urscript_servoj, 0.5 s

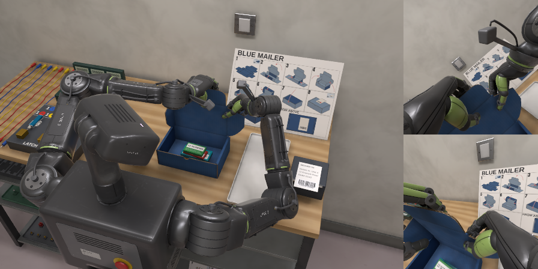R joints 55 28 -23 89 66 -79 45, 589 -114 1031, -9 71 -70, 100 7 -5, 6, tips 15 33 125, 21 54 125, 4 55 125, -12 51 122, -28 54 109. L joints 108 14 -91 101 43 -76 83, 556 -66 1110, 46 -9 -88, -86 19 -47, 42, tips 15 -19 124, 21 -77 125, 4 -75 125, -12 -76 121, -27 -78 109. Torso joints 376. Base. Camera -419 -379 1868, 70 25 -67, 31 -95 -3
servoj([0.9560, 0.4807, -0.3991, 1.5595, 1.1491, -1.3741, 0.7768]) # right
rq_move(238) # right
set_thumb([0.015, 0.033, 0.125]) # right
set_index([0.021, 0.054, 0.125]) # right
set_middle([0.004, 0.055, 0.125]) # right
set_ring([-0.012, 0.051, 0.122]) # right
set_little([-0.028, 0.054, 0.109]) # right
servoj([1.8822, 0.2488, -1.5963, 1.7570, 0.7505, -1.3202, 1.4482]) # left
rq_move(144) # left
set_thumb([0.015, -0.019, 0.124]) # left
set_index([0.021, -0.077, 0.125]) # left
set_middle([0.004, -0.075, 0.125]) # left
set_ring([-0.012, -0.076, 0.121]) # left
set_little([-0.027, -0.078, 0.109]) # left
set_torso([0.376])
set_base([0.000, 0.000, 0.0000])

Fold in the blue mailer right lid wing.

servoj([0.9564, 0.4797, -0.3998, 1.5545, 1.1481, -1.3720, 0.7744]) # right
rq_move(255) # right
set_thumb([0.017, 0.058, 0.115]) # right
set_index([0.020, 0.042, 0.120]) # right
set_middle([0.004, 0.049, 0.122]) # right
set_ring([-0.012, 0.047, 0.121]) # right
set_little([-0.028, 0.051, 0.109]) # right
servoj([1.8530, 0.2591, -1.6394, 1.9198, 0.6846, -1.4084, 1.5815]) # left
rq_move(174) # left
set_index([0.021, -0.073, 0.126]) # left
set_ring([-0.012, -0.075, 0.121]) # left
set_little([-0.027, -0.079, 0.109]) # left
